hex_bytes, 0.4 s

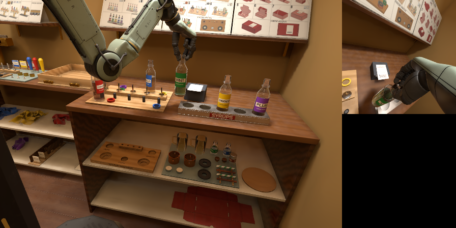R 62 167 943, 3 100 2, 86 -4 52, 17, tips 20 37 149, 31 72 150, 8 74 150, -13 52 67. Base. Camera 439, 2 45 89, 100 -4 0

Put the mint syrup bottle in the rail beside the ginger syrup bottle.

472A7F89780480981BFC2800800800800800800800800800800800800800800800
